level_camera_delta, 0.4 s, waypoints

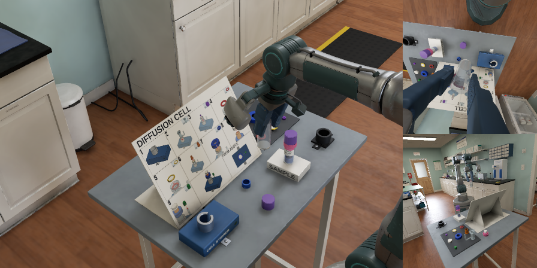R 107 790 955, -17 96 21, -77 0 -64, 33. Base. Camera 1146, -3 64 77, 100 5 0

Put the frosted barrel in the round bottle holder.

R500500500500500500467 B573439538
